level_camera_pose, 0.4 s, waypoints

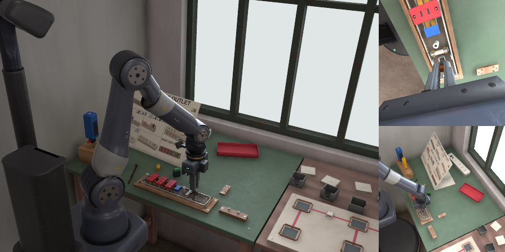R 40 815 1143, 0 100 0, 49 0 87, 11. Base. Camera 882, 1 45 89, 100 -3 0
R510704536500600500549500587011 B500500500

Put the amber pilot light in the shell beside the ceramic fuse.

R510708536500600500549500587008
